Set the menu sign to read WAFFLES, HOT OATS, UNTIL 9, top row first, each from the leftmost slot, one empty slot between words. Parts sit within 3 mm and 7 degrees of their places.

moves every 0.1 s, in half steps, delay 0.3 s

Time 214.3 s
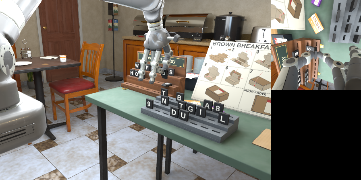C517 R528547486523595522433532433005t500484675i530611668m500513678r470611668e417468449

R479532579
R493536551
R502532524503500500500
R503520508
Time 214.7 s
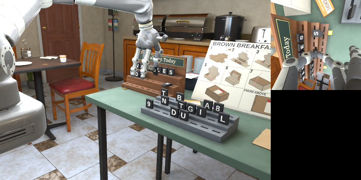C517 R520549508523595522433532433005t500484675i530611668m500513678r470611668e414476454

R503510503
hold
hold
hold
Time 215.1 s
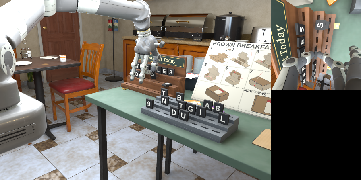C517 R519556516523595523433532433005t500484675i530611668m500513678r470611668e415482457

hold
R498508496
R497514494
R500514497499498499500
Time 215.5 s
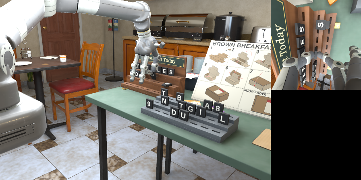C517 R519556516523595523433532433005t500484675i530611668m500513678r470611668e415482457

R500508500
R501506501
R503506503
R509504508504500496500
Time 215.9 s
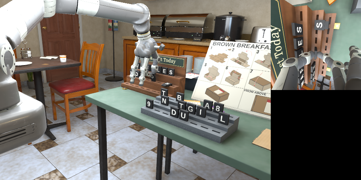C517 R519559515523595523434532433005t500484675i530611668m500512678r470611668e415482457

R515502514508500491500
R510500510
R504502504
hold
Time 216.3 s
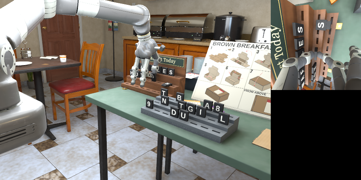C517 R521559517525594525434535433005t500484675i530611668m500512678r470611668e415483458

hold
R500496500499500504500
R499490499495500509500
R496492496490502510500
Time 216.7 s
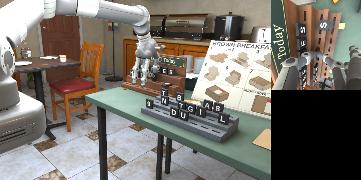C517 R521559517527593526435537434006t500484675i530611668m500513678r470611668e414484458

R493494490489502512500
R493496493492500509500
R498498496
R499500499
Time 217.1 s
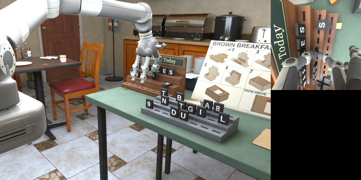C517 R521558517522595522433531433006t500484675i530611668m500513678r470611668e418483458

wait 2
R501502501500502500500
R504506504
R503508503
R500508500
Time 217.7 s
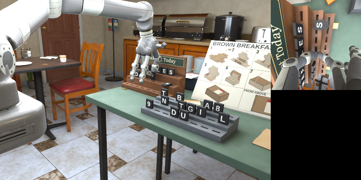C517 R520558516518597518432526432006t500484675i530611668m500513678r470611668e420483457

R500506500
R501506501
R503506500
R500504500501500499500e493508504
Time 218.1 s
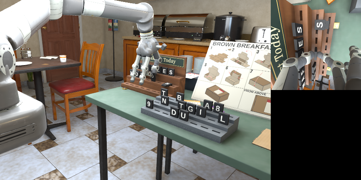C517 R520559516519597518431526432006t500484675i530611668m500513678r470611668e420484458

R501502501510500490500
R502502504519500480500
R503502503525500476500
R504502504523500478500
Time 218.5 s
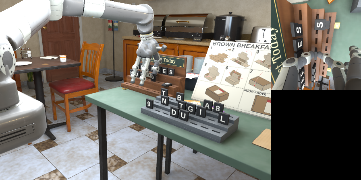C517 R520560517519596518431526432006t500484675i530611668m500513678r470611668e420485458

R504502501514502485500
Rt500501500m500491497
hold
hold
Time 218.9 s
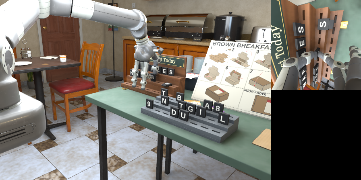C517 R521561517533588534437547438007t500485675i530611668m500515679r470611668e408483458

R503502500t500501500m500496499
R501502499t500500499m500500501
R500500497t500499500m500502500
R497498497t500497500m500503500
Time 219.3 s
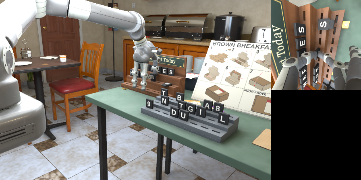C517 R521561517535587535438550440008t500484675i530611668m500515679r470611668e406483457

R494494497t500496500m500504499
R494488495t500494500i500504497m500506500r500504497
R493478490t500494500i500508494m500504500r500509494
R492470488500498500500t500496500i500510492m500502500r500511492
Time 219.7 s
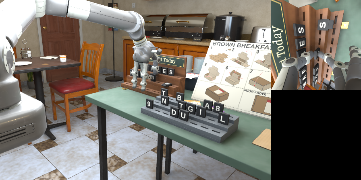C517 R521560517536587535438550440013t500482676i530611668m500518679r470611668e406483457

R498468485494486500500i500509493m500500499r500509493
R505472483489474503500i500507495r500505495
R512478484487468505500
R512482487487466502500r500504497
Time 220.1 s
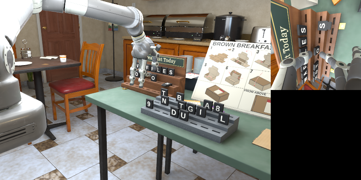C517 R519555514535587535439550438022t500476676i530619662m500522679r470620661e404479455

R512484490489468500500i500501499
R512488490487468502500r500505496
R515490490486468501500
R515492490487468499500
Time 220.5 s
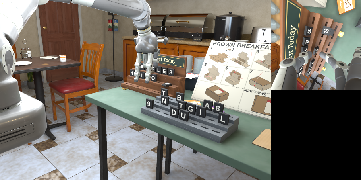C517 R521551512526590534454543422022t500476676i530623658m500521678r470620661e412472452

R514492491489468498500i500502498
R514492491489468498500
R514494491489468498500r500502498e528502496
R512494492488470495500
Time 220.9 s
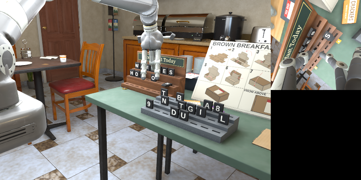C517 R524548509518594530478534408022t500476676i530623658m500522678r470623658e421469450

R512494492488470495500
R514494491488468495500
R515494490490468493500
R512494492491470492500
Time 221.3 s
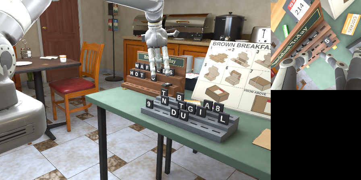C517 R527547507514596525503525403022t500476676i530623659m500522678r470623659e427468449

R512494492491470492500
R514494491491470492500
R515494490493470490500
R515494490493470490500
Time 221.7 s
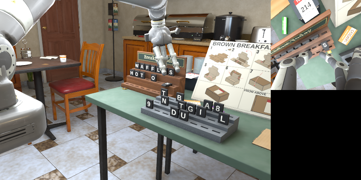C517 R530546505514597521528517405022t500476676i530623659m500522678r470623659e432467447

R515494490493470490500
R517494488494470489500
R518492487495472490500
R518490487495476490500
